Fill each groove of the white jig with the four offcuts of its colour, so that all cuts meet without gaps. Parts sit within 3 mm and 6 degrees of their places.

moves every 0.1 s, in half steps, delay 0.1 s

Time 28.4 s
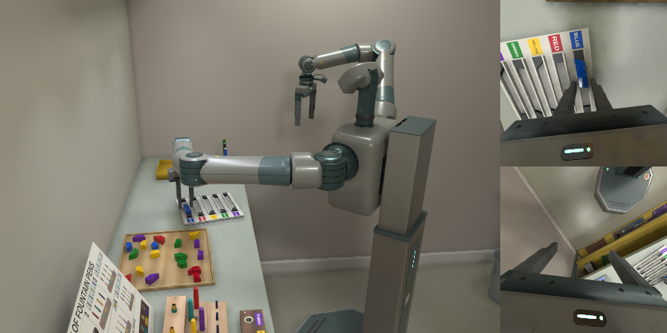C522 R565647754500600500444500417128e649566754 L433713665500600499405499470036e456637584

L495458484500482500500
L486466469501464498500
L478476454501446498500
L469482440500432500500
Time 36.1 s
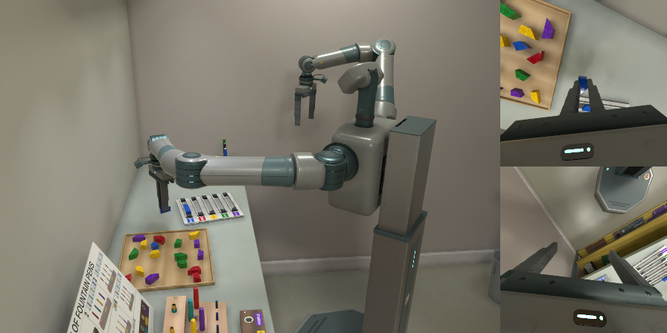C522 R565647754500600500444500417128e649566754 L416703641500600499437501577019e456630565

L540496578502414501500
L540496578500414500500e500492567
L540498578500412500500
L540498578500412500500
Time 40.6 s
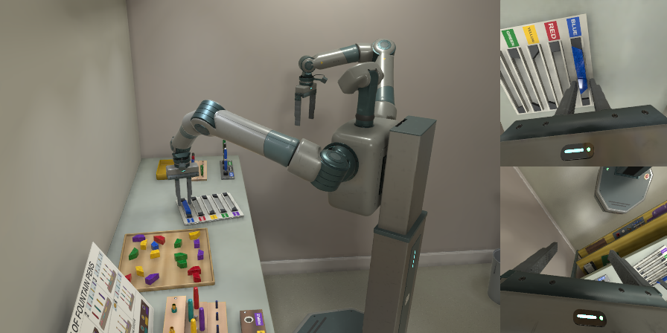C522 R565647754500600500444500417128e649566754 L431714671501600500405501470032e467601608

L503470499
L502458492501506503500
L501456480501518503500e493488465
L496466462500534500500e479508438
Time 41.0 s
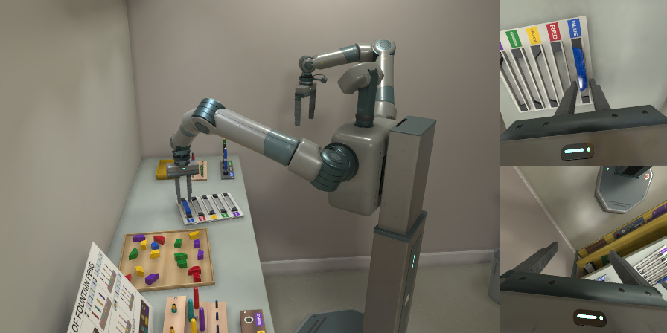C522 R565647755500600500444500417128e649566754 L431710671500600500404500471032e467598607

L492474445500550500500e465532412
L488482429501566498500e461548394
L484486419500576500500e460564382
L482488413500582500500e468560388
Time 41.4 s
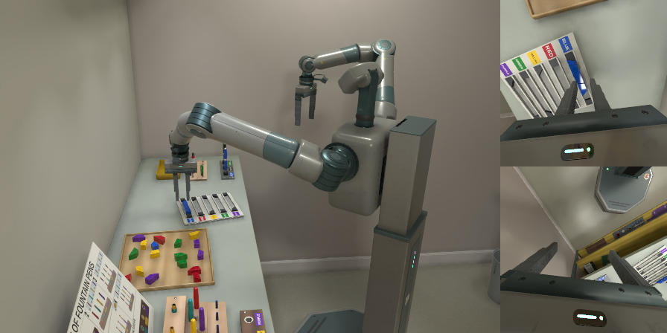C522 R565647755500600500444500417128e649566754 L430705665500600500400500491032e463600594

L482490413500584500500
L482492413500584500500
L485494412500584500500
L487496413500586500500
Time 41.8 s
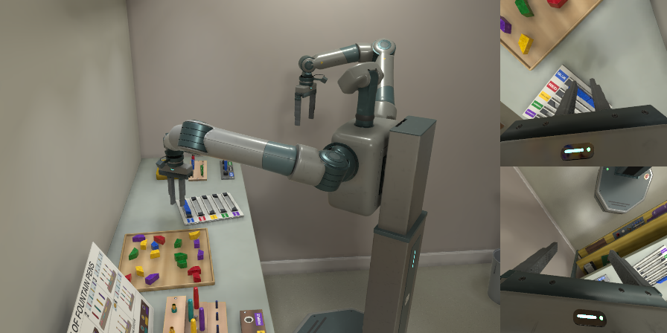C522 R565647754500600500444500417128e649566754 L427704649500600500410500543032e459608575

L485496412500586500500
L485496412500586500500
L485496412498586499500
L485496412498586499500e509514431
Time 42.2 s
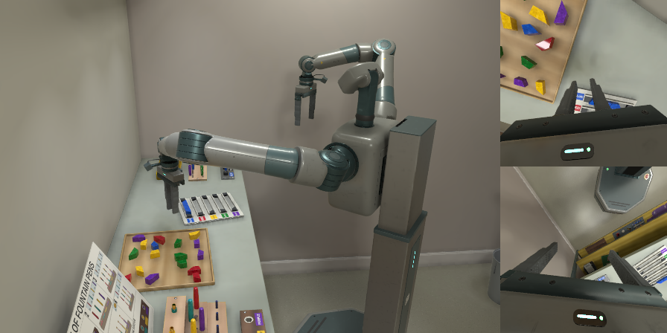C522 R565647754500600500444500417128e649566754 L424703635500600500442500581032e459610560

L487496413500586500500e511508436
L487496413500586500500e513512433
L486498415500586500500e515516434
L484498414499586502500e516516436
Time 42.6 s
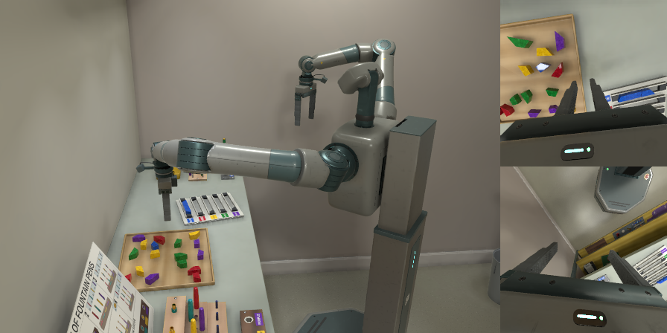C522 R565647754500600500444500417128e649566754 L422703620500600500488500599032e461612548

L485500412500586500500
L485500412500586500500
L485502412500584500500
L486504420500580500500
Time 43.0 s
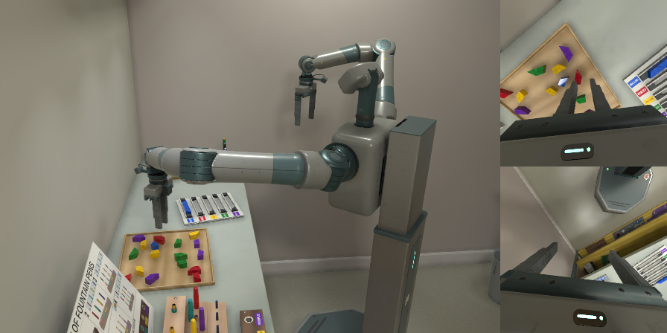C522 R565647754500600500444500417128e649566754 L419703607500600500532500595032e465615536

L490506430497570501500
L492512445497556501500
L495516460499540502500
L497518474500526500500
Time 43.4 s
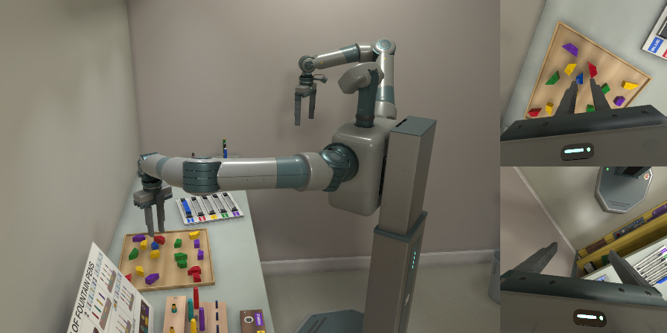C522 R565647754500600500444500417128e649566754 L417704593500600500572500569032e468619527

L500518487
L500514496
hold
hold
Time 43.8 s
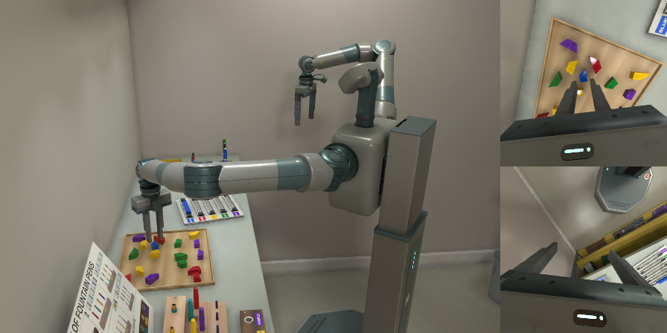C522 R565647754500600500444500417128e649566754 L416708590500600500580500560032e468621525

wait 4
L504496502
hold
hold
hold
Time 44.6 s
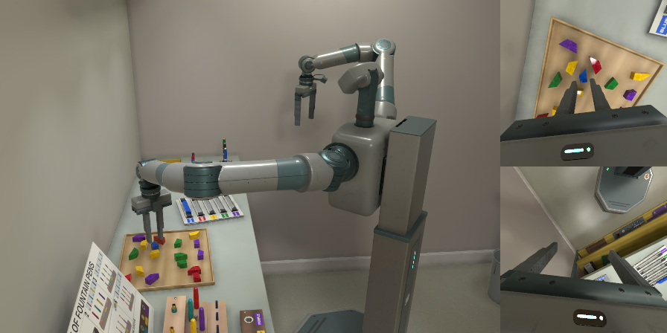C522 R565647754500600500444500417128e649566754 L416708590500600500580500560032e468621526

L502512501
L500528500e495502511
L500538500
L501536498
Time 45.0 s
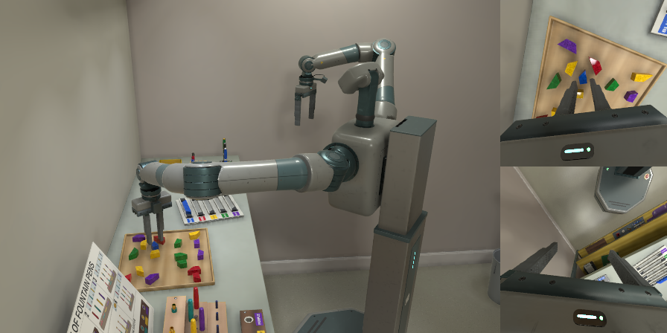C522 R565647754500600500444500417128e649566754 L416711590500600500580500560032e468621526

L503526499
L503516499
hold
hold
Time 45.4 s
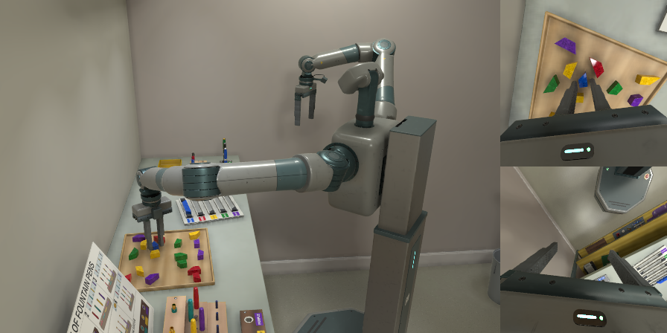C522 R565647754500600500444500417128e649566754 L416715590500600500580500560032e467622527

hold
L503498499500500500468
hold
hold
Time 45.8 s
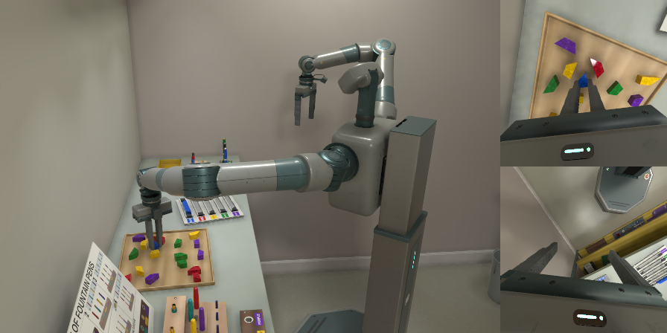C522 R565647754500600500444500417128e649566754 L416716590500600500580500560019e467622527

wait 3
L502486501
L502474501
L502458501
L502450501500498500500
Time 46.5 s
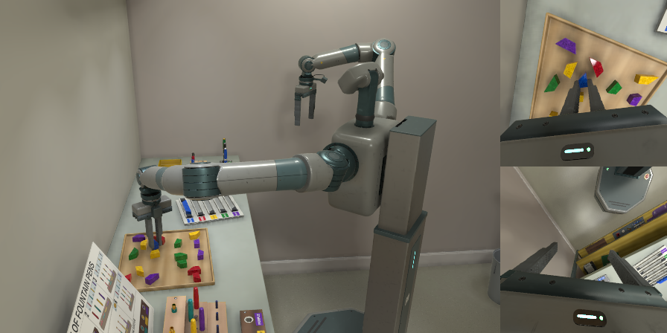C522 R565647754500600500444500417128e649566754 L416714590500600500580500560019e467622527

L503454513500488500500
L506462528500476500500
L509474549500458500500
L512482566500442500500
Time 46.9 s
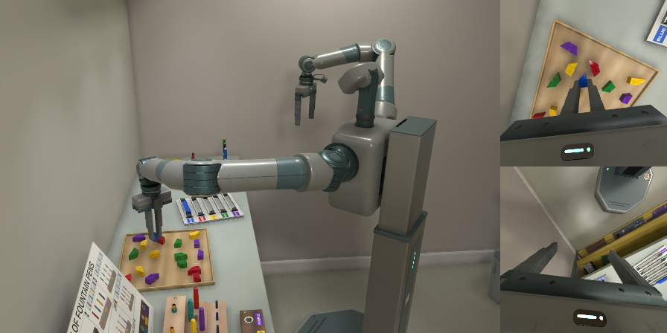C522 R565647754500600500444500417128e649566754 L416706593500600500574500567019e468619527

L513486582500428500500e476476566
L516488590500420500500
L516490595500416500500
L515490596502416501500
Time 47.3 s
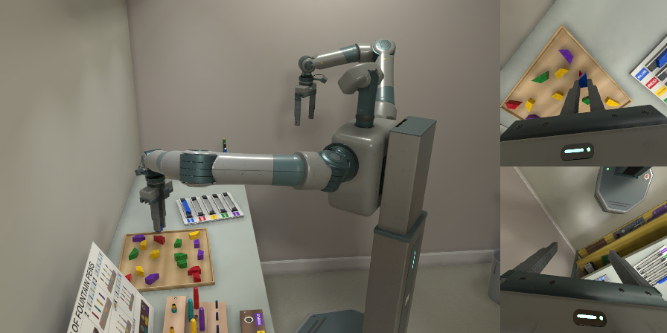C522 R565647754500600500444500417128e649566754 L418704606500600499541500591019e464616536

L513492596502414501500
L515494596502414501500
L516494595500414500500
L516496595500414500500e485482593
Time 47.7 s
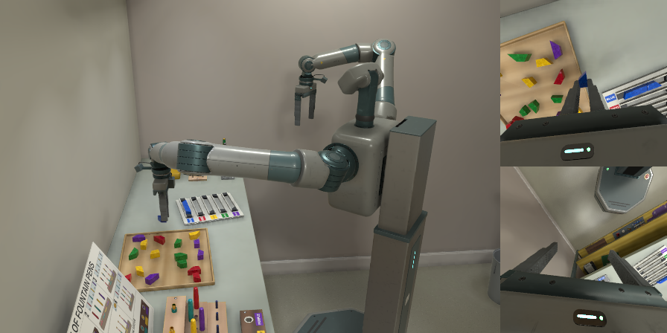C522 R565647754500600500444500417128e649566754 L420703621500600500498500600019e461613549

L515494596500414500500
L515494596502414501500
L516494595502414501500
L514496594501414503500
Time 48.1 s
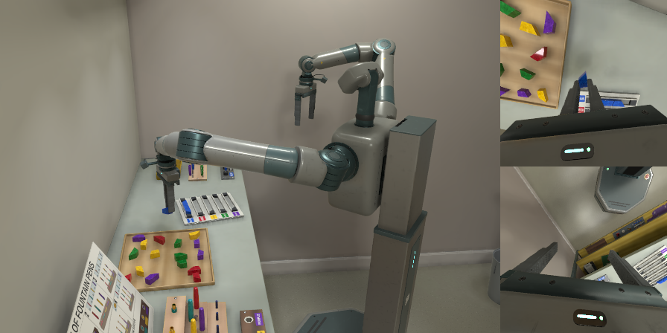C522 R565647754500600500444500417128e649566754 L422703639500600500445500584019e459610564

L514496594500414500500
L514496594500416500500
L514496594500416500500
L516498595502414501500
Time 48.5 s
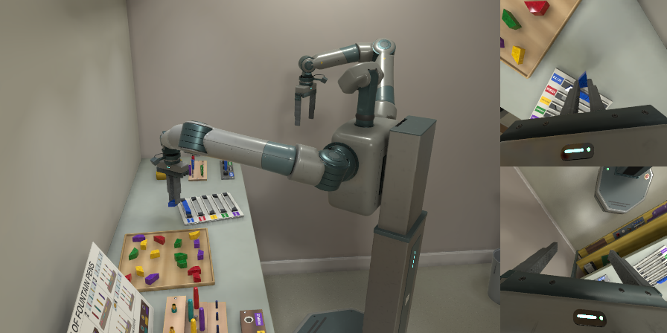C522 R565647754500600500444500417128e649566754 L424703656500600500412500547019e459609580

L516498595502414501500
L515498592502416501500e519502603
L514500585500424500500
L512504571500436500500e526498593
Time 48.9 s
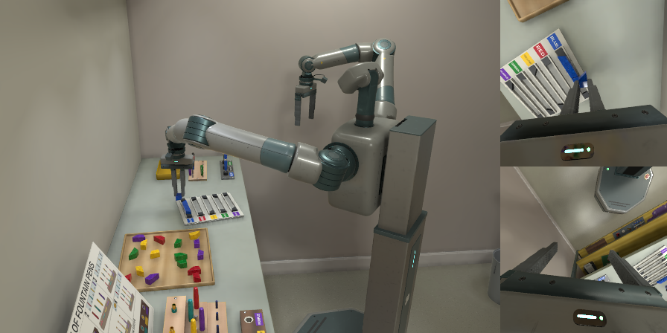C522 R565647754500600500444500417128e649566754 L427703672500600500400500499019e461609596

L510508552500452500500e530484584
L506510534502468501500e533472574
L501510516501482503500e524480552
L500512504e512496530
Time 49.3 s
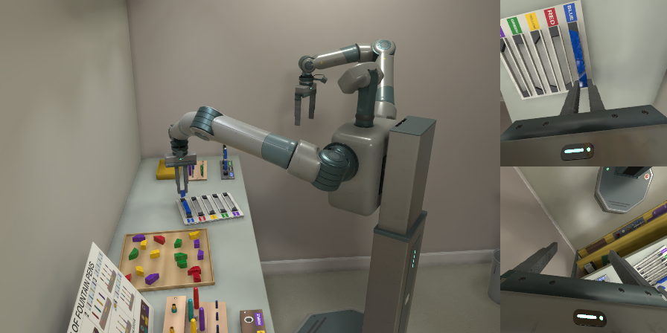C522 R565647755500600500444500417128e649566754 L428704681501600500404500472019e466606610

Le504506515
hold
hold
hold
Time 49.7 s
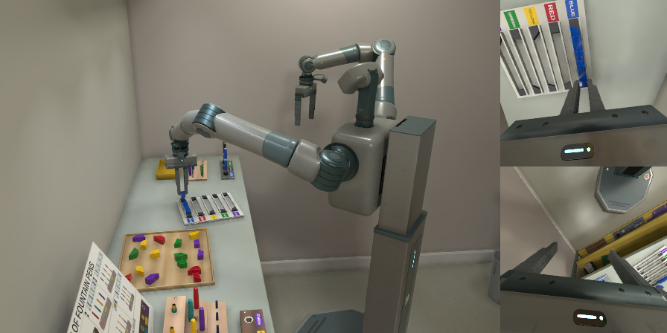C522 R565647754500600500444500417128e649566754 L428706681500600500405500470019e467604613

hold
hold
hold
L500500496
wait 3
L502506496
L502512496
L503518495
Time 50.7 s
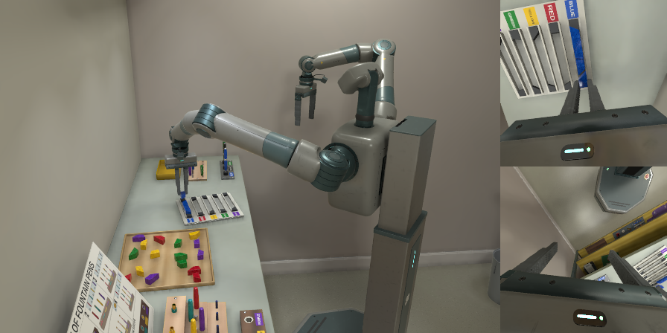C522 R565647754500600500444500417128e650566754 L428706681500600500405499470019e467605613

L503518495
L503514495
L503512495
L503514495
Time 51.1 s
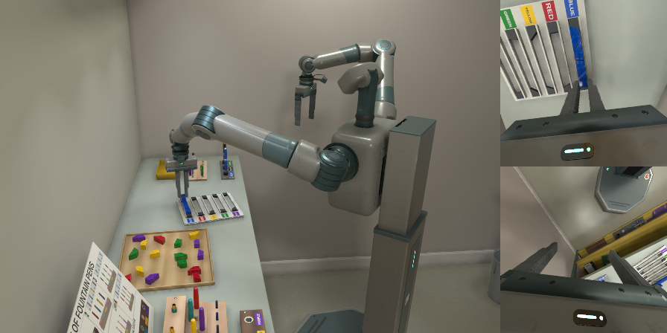C522 R565647755500600500444500417128e650566754 L428710681500600500405500470019e467606613

L503518495
L502518496
L501516498
hold
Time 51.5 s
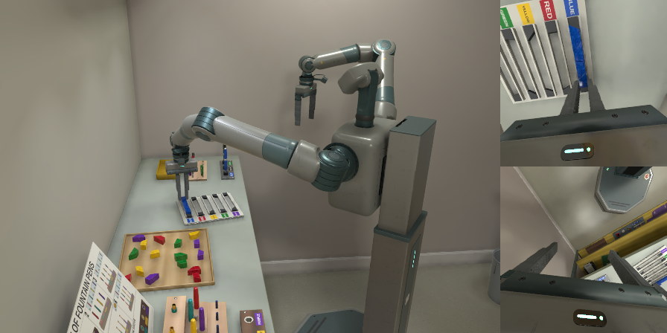C522 R565647754500600500444500417128e650566754 L428712680500600500405500470019e466608613

L501504498
hold
hold
L499498497500500500517
hold
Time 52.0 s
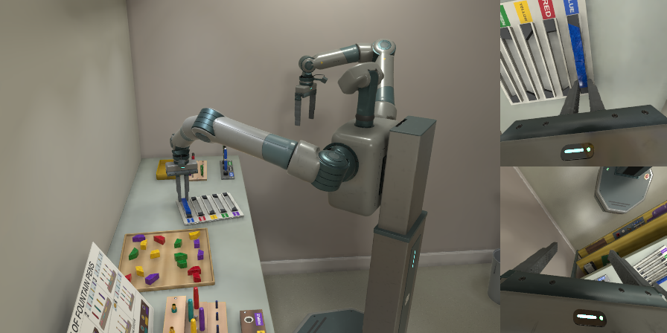C522 R565647754500600500444500417128e650566754 L428714680500600500405500470019e466608613

hold
hold
L502488496
L502470496
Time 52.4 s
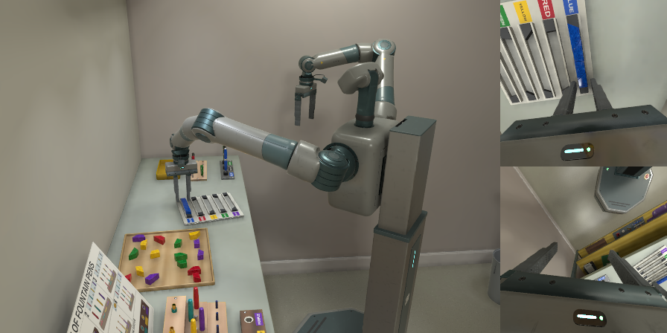C522 R565647755500600500444500417128e650566754 L428714680500600500405500470036e466609613

L503456488500506500500
L508458470501518498500e491482464
L514466444501534498500e482482433
L516474417501552498500e470494398
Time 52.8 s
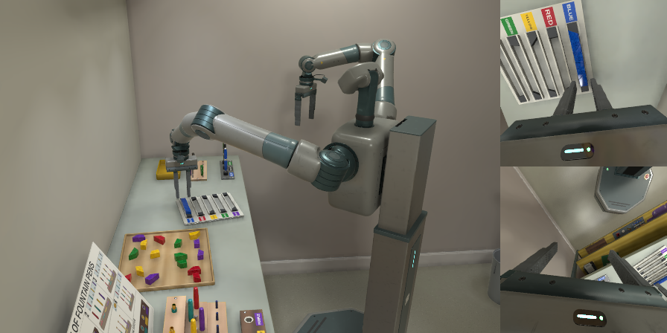C522 R565647755500600500444500417128e650566754 L429709679500600499404500474036e466605611

L523480395500566500500e469496378
L525486381500578500500e469510358
L529488374500584500500e474522349
L529490369500586500500e481530348
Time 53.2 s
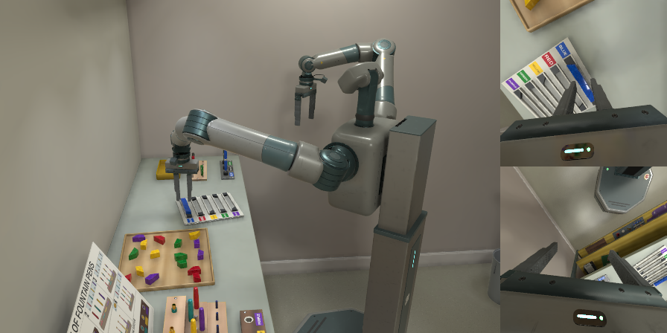C522 R565647754500600500444500417128e649566754 L432705664500600500400500508036e461603591

L529492367498586499500e492526353
L529492369498586499500e500532360
L529494369498588499500e508538357
L529496367499588497500e516536363
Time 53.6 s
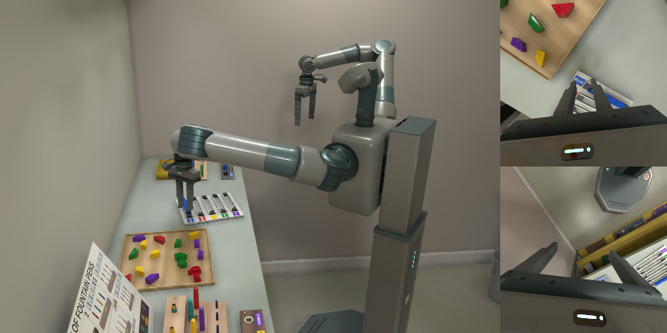C522 R565647754500600500444500417128e649566754 L437704639499600500421499561036e460607565

L529496367499588497500
L530496370500586500500
L531496368500586500500
L530498370498586499500
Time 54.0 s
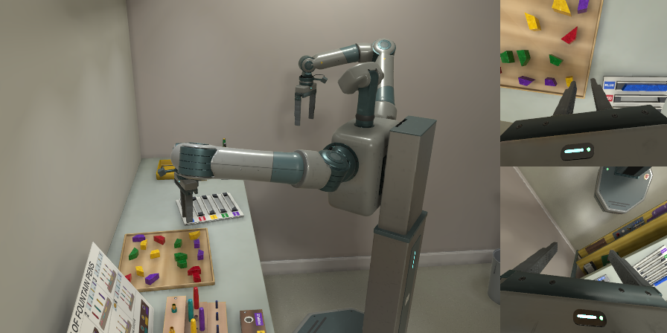C522 R565647754500600500444500417128e649566754 L441703620500600500455500589036e464612540

L531498368498588499500
L530498370498588499500
L530496370498588499500
L529496369498588499500
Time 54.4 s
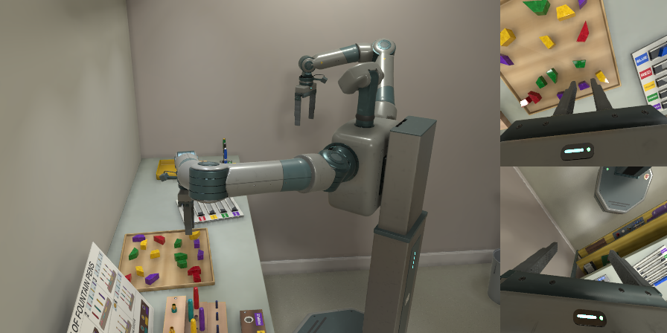C522 R565647754500600500444500417128e649566754 L446703598500600500505500600036e473619518

L531498368498588499500
L529500369498588499500
L530502370498588499500
L529502369498588499500
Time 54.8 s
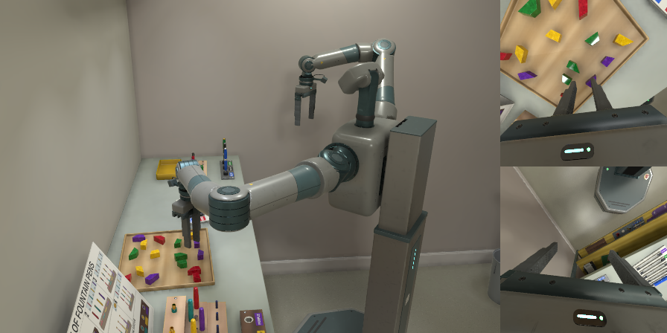C522 R565647754500600500444500417128e649566754 L452703573500600500558500581036e487628499

L530504376500582500500
L526508392500572500500
L522512415497558501500
L516516441497542501500
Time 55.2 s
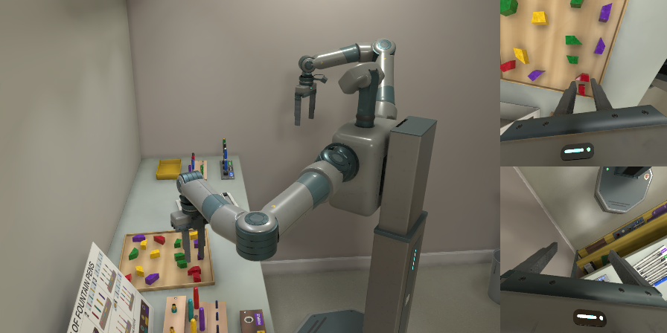C522 R565647754500600500444500417128e649566754 L456704553500600501588500547036e505640485

L509518464497526501500
L504518482
L504514493
hold
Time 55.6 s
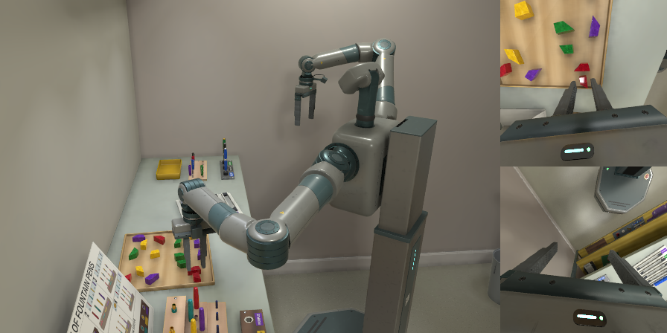C522 R565647754500600500444500417128e649566754 L457707546500600500595500533036e511643481

L503500499500500500500
hold
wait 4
L501498503
hold
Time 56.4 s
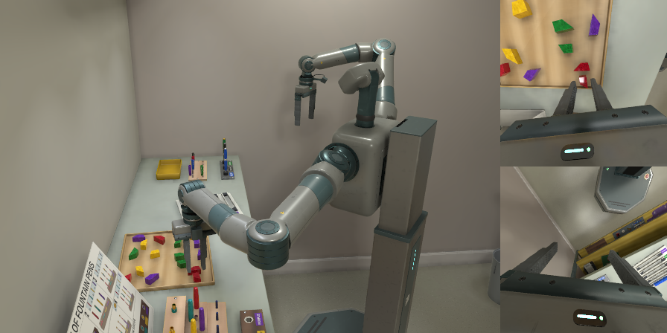C522 R565647754500600500444500417128e649566754 L457708546500600500595500532036e511643481

L503498504
hold
hold
hold
L501512498
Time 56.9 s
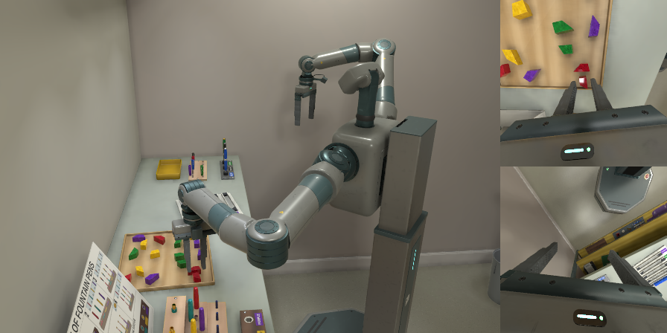C522 R565647754500600500444500417128e649566754 L457708547500600500595500532036e511643481

L499526497e500504500
L501536498e500506500
L501534498
L502524501
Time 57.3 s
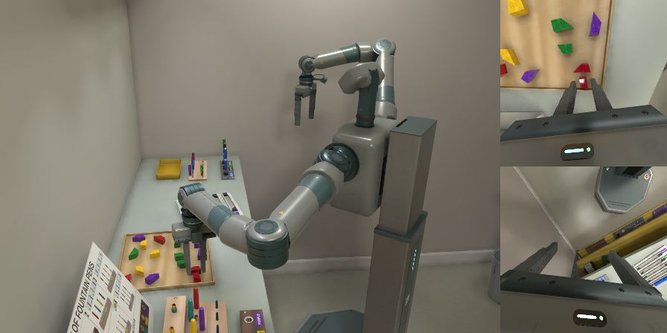C522 R565647754500600500444500417128e649566754 L457712546500600500595500532036e511644481

L503514499
hold
hold
hold
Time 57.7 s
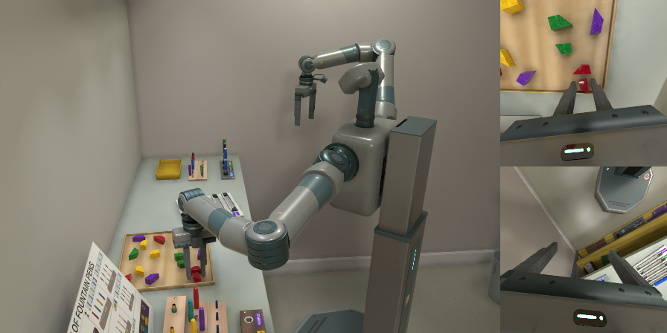C522 R565647754500600500444500417128e649566754 L457715546500600500595500532036e511644481

L502498501500500500464
hold
hold
hold
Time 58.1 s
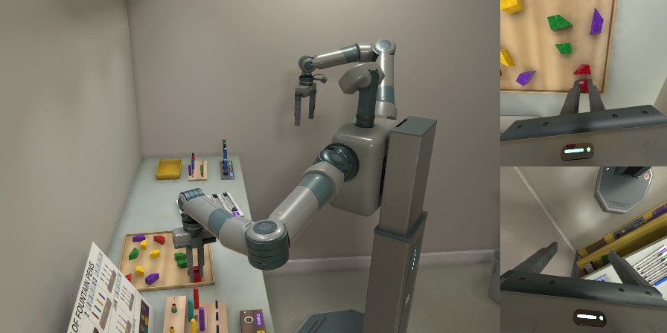C522 R565647754500600500444500417128e649566754 L457715546500600500595500532019e511644481

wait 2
L503486499
L503474499
L502458501
L501450503500502500500
L501454516500512500500
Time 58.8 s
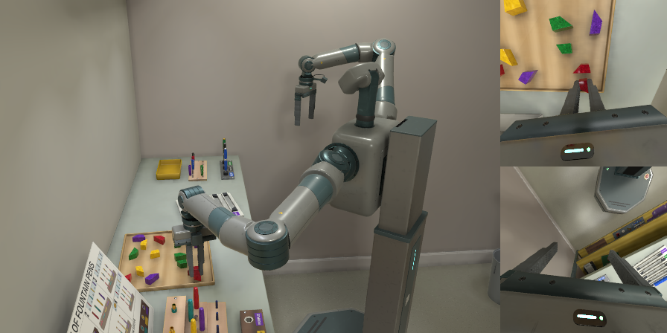C522 R565647754500600500444500417128e649566754 L457712546500600500595500532019e511644481

L500464531500526500500
L498476555500546500500
L496482576500560500500
L494486593500574500500
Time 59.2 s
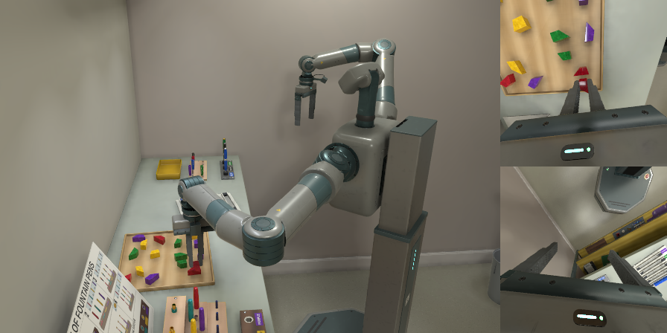C522 R565647754500600500444500417128e649566754 L457706551500600500598500520019e507641483

L494488602500582500500
L494490606500586500500
L494492608502588501500e419448574
L494492608503588499500e421444579
